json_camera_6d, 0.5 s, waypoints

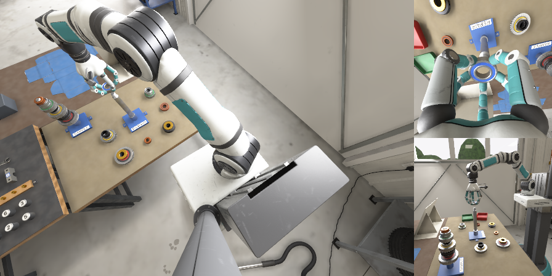R -455 -238 688, 0 38 92, -85 -49 21, 49, tips 0 -31 145, 30 -9 145, 19 27 145, -19 28 145, -31 -10 145. Base. Camera 1644, 0 -38 -92
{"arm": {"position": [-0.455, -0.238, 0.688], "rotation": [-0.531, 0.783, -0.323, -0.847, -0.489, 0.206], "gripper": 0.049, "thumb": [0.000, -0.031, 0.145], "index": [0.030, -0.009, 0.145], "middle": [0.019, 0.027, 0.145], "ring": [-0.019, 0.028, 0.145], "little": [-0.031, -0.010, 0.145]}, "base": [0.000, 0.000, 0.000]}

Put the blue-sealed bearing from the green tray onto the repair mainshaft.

{"arm": {"position": [-0.459, -0.228, 0.698], "rotation": [-0.522, 0.785, -0.333, -0.853, -0.483, 0.198], "gripper": 0.034, "thumb": [0.000, 0.005, 0.121], "index": [-0.015, 0.007, 0.108], "middle": [-0.010, -0.014, 0.106], "ring": [0.008, -0.015, 0.105], "little": [0.015, 0.008, 0.107]}, "base": [0.000, 0.000, 0.000]}
